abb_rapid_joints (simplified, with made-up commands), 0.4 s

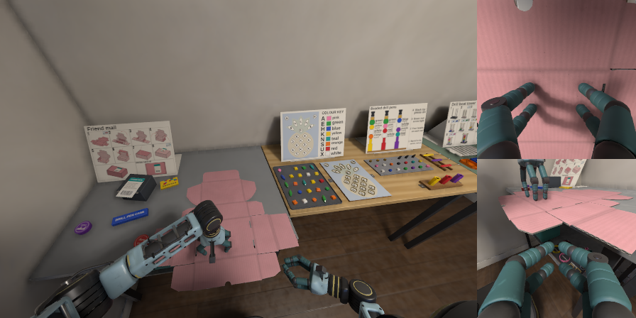R joints -34 7 21 91 99 -71 -25, 292 -223 750, 56 77 -31, 81 -59 0, 5, tips 19 -11 131, 19 11 131, -19 11 131, -19 -11 131. L joints 34 19 -64 97 39 -95 -29, 386 39 797, 0 0 -100, 2 100 0, 63, tips 19 40 131, 19 -39 131, -19 -39 131, -19 39 131. Torso joints 736. Base. Camera 132 -13 1445, 75 -11 -65, -15 -99 0
T_ROB_R: MoveAbsJ [-34.1,6.7,21.4,90.8,98.7,-71.3,-24.6], v10, fine, tool0;
T_ROB_R: g_MoveTo 5.2;
T_ROB_R: Set_thumb [18.6,-10.7,131.2];
T_ROB_R: Set_index [18.6,10.7,131.3];
T_ROB_R: Set_middle [-18.6,11.1,131.4];
T_ROB_R: Set_ring [-18.6,-11.4,131.4];
T_ROB_L: MoveAbsJ [34.4,19.1,-64.3,96.6,39.0,-95.2,-28.9], v10, fine, tool0;
T_ROB_L: g_MoveTo 62.8;
T_ROB_L: Set_thumb [18.6,39.5,131.0];
T_ROB_L: Set_index [18.6,-39.4,131.1];
T_ROB_L: Set_middle [-18.6,-39.1,131.1];
T_ROB_L: Set_ring [-18.6,39.4,131.0];
Set_torso [736.2];
Set_base [0.0,0.0,0.0];

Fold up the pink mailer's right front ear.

T_ROB_R: MoveAbsJ [-38.5,4.5,15.4,106.1,86.9,-63.0,-11.2], v200, fine, tool0;
T_ROB_R: g_MoveTo 4.5;
T_ROB_R: Set_index [18.6,10.6,131.6];
T_ROB_R: Set_middle [-18.6,11.0,131.5];
T_ROB_R: Set_ring [-18.6,-11.3,131.4];
T_ROB_L: MoveAbsJ [33.9,19.0,-64.7,95.3,38.6,-93.9,-29.0], v20, fine, tool0;
T_ROB_L: g_MoveTo 67.5;
T_ROB_L: Set_thumb [18.6,39.9,131.9];
T_ROB_L: Set_index [18.6,-42.9,131.3];
T_ROB_L: Set_middle [-18.6,-44.2,131.3];
T_ROB_L: Set_ring [-18.6,41.3,131.2];
Set_torso [735.4];
